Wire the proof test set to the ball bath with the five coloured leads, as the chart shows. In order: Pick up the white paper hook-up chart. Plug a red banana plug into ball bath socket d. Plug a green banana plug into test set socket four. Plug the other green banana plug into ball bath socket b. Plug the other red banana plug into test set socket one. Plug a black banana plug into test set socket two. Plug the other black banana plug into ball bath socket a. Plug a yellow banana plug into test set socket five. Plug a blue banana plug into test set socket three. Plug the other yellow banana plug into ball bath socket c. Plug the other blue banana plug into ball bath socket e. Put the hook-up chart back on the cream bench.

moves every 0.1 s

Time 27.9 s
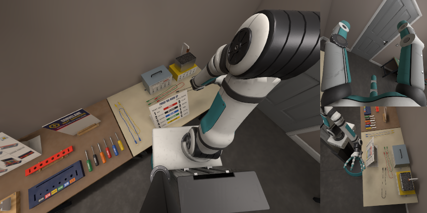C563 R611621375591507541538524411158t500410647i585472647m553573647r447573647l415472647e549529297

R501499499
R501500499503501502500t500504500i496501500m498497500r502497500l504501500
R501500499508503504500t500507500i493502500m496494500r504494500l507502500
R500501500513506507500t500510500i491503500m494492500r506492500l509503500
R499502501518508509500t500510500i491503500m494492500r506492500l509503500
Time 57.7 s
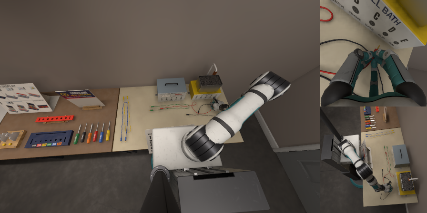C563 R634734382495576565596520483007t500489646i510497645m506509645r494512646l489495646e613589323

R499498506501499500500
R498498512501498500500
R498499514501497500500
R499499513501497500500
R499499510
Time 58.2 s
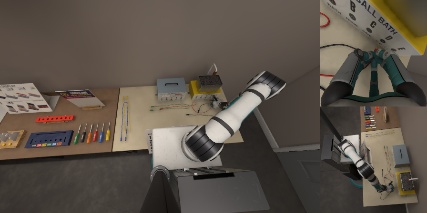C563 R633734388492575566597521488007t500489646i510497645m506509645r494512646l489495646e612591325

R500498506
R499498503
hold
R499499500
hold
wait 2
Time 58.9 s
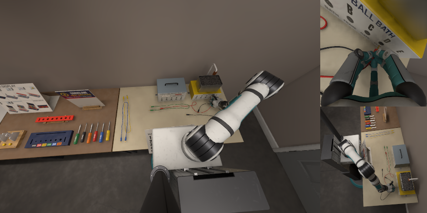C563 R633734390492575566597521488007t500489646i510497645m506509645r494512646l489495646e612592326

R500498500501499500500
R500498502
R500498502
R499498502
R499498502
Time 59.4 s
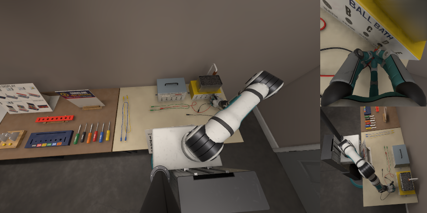C563 R633734391491574566597521489007t500489646i510497645m506509645r494512646l489495646e611592326

R499499501
R500501501501499500500
R500502501
R500500501
R499497502
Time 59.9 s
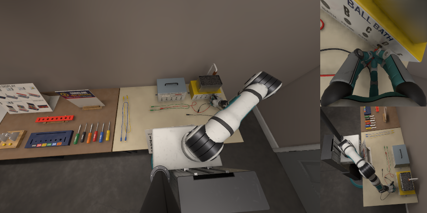C563 R633735393491574567597521490007t500489646i510497645m506509645r494512646l489495646e611593327

hold
hold
hold
R499499502500501500500
R499499505
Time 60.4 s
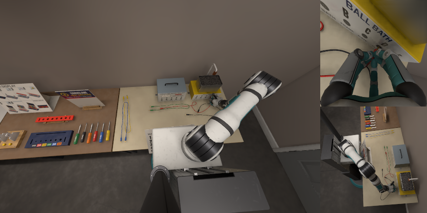C563 R633734393491574567597521489007t500489646i510497645m506509645r494511646l489495646e611593327

R499498507
R499497509
R499497509
R498497509
R499497511
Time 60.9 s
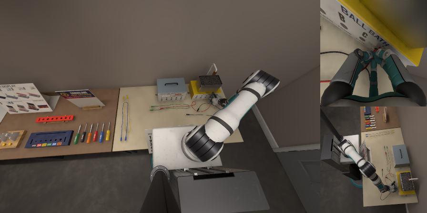C563 R633734397491574566597521489008t500490645i510497645m505509645r491512647l487495647e610593329

R499497512
R499498511
R499498510501500499500
Rl509503495
Rt500501500i497500499m501498500r505494497l506502497
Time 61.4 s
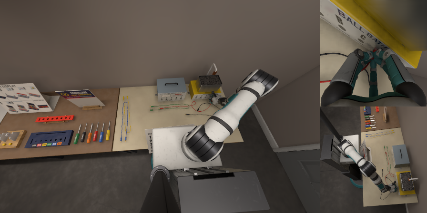C562 R633733398492575566597521488008t500490645i510497646m504509644r490513647l485495647e609593330

R498500509
hold
R498501509
R498501508m500498499
R499501504
R499502500
R499502497
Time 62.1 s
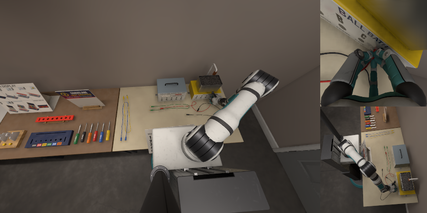C563 R633734397492575566597520488007t500490646i511497646m505509645r492512647l487495647e609593329

R499501496
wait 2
Rt500503498i494502497m498496498r503493497l506504497
Rt500504498i493502496m497495497r504492496l507504496
R499499498
Rt500504498l507504496
hold
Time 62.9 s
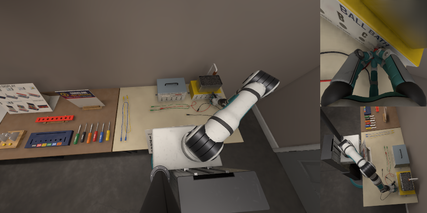C563 R633734396492574567597521489006t500490646i510497646m506508645r494511646l489494646e610593328

Rt500500499i497501498m499499499r501495497l503503497
Rt500494500i504498500m503504501r497501499l497501499
Rt500490501i508497501m506508502r494505500l492499500
Ri508497501
Rr494505501l493499501
Ri503499500m502503500r498502501l497500501
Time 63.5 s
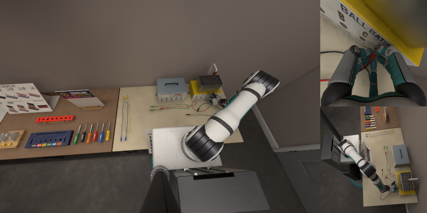C563 R633734396492574567597521489023t500480647i518494647m511515647r488516646l481494646e610593328

hold
R499497499
R498490494500498500500
R495483489500496500500
R486479485500494500500
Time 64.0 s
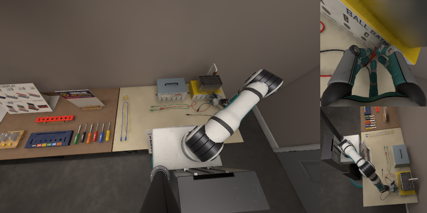C563 R632731393490574566597521491025t500480647i519494647m512517646r488517647l480494647e610590326

R474478483500491500500
R461482483500488500500
R450487486500486500500
R445492489500486501500
R445496490500486501500
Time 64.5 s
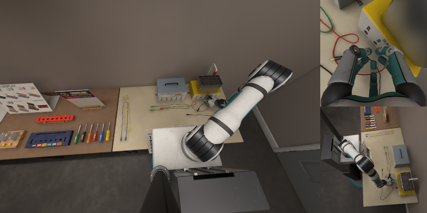C563 R610723385476574562597521513025t500480647i519494647m512517646r488517647l480494647e605578327

R444498491500486500500
R445499492500487500500
R444500492500487501500
R444500493500486501500
R445500494501486500500
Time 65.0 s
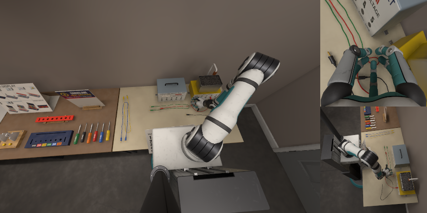C563 R579723381461574554591521537025t500480647i519494647m512517646r488517647l480494647e594575334

R445501494501487500500
R445501493500487501500
R445501493500487501500
R445502494500486500500
R444502494500486500500
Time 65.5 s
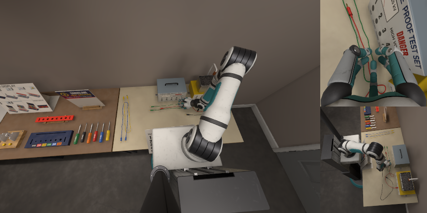C563 R548724377448574543578520559025t500480647i519494647m512517646r488517647l480494647e578576344

R445502494500487501500
R445503493500487501500
R445504493500487500500
R446505494500487500500
R450507495500488501500
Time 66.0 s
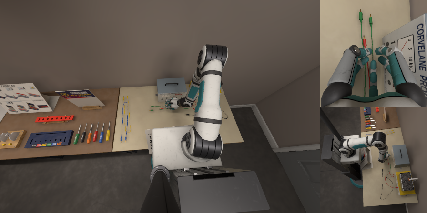C563 R517726374440575528561521576025t500480647i519494647m512517646r488517647l480494647e555578351

R456508495500489501500
R464509496500490500500
R471510498501492500500
R480510499501494501500
R488510499500496501500
